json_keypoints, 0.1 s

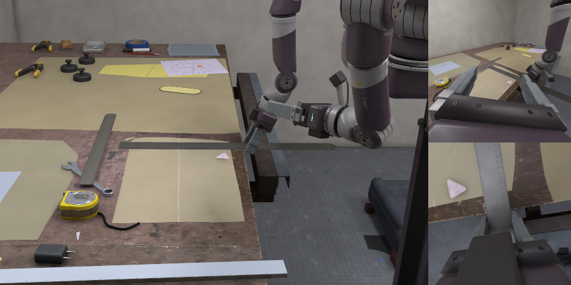R 377 -154 5, 40 0 -91, 1 -100 1, 49. L 327 173 239, 65 -75 -7, -75 -63 -21, 94. Camera 525 1355 658, -3 -92 -39, -100 2 1
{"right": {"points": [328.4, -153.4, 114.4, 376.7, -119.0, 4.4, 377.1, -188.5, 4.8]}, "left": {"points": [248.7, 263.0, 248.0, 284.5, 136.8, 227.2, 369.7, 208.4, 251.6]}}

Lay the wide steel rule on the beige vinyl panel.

{"right": {"points": [327.7, -153.2, 116.4, 376.5, -123.8, 6.8, 376.9, -183.1, 7.1]}, "left": {"points": [248.6, 263.1, 247.9, 284.4, 136.9, 227.0, 369.7, 208.5, 251.6]}}
